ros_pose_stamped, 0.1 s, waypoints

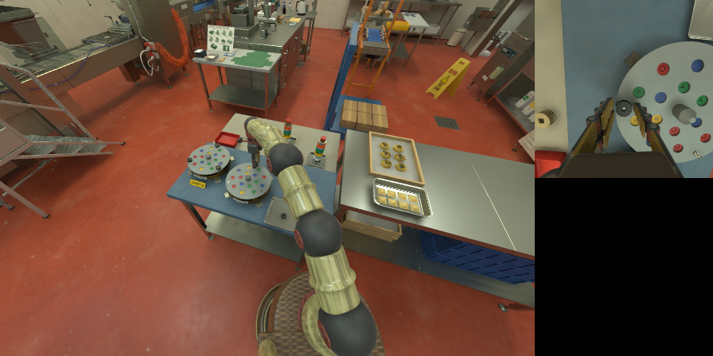R 811 247 947, 1 0 -100, -98 22 -1, 40. Camera 57 193 1764, 61 -2 -79, -2 -100 0
pose: {position: {x: 0.8108, y: 0.2471, z: 0.9471}, orientation: {x: -0.624, y: 0.781, z: -0.002, w: 0.004}}
gripper: {position: 0.0398}

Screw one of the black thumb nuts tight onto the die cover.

pose: {position: {x: 0.8112, y: 0.2471, z: 0.9472}, orientation: {x: -0.893, y: 0.450, z: -0.003, w: 0.001}}
